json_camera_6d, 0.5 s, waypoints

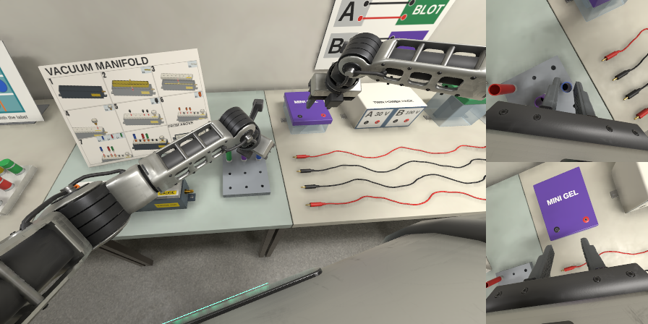R 227 -172 585, 2 15 99, 100 3 -2, 50. L 51 -40 603, 30 17 94, 80 49 -35, 26. Base. Head -18 54. Camera 538, 0 -59 -81
{"right": {"position": [0.227, -0.172, 0.585], "rotation": [0.036, -0.988, 0.151, 0.999, 0.033, -0.022], "gripper": 0.050}, "left": {"position": [0.051, -0.040, 0.603], "rotation": [0.516, -0.856, -0.014, 0.800, 0.488, -0.348], "gripper": 0.026}, "base": [0.000, 0.000, 0.000], "head": [-0.314, 0.943]}

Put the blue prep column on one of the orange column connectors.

{"right": {"position": [0.227, -0.171, 0.585], "rotation": [0.036, -0.988, 0.151, 0.999, 0.033, -0.022], "gripper": 0.050}, "left": {"position": [0.051, -0.036, 0.609], "rotation": [0.516, -0.856, -0.014, 0.801, 0.488, -0.347], "gripper": 0.014}, "base": [0.000, 0.000, 0.000], "head": [-0.313, 0.943]}
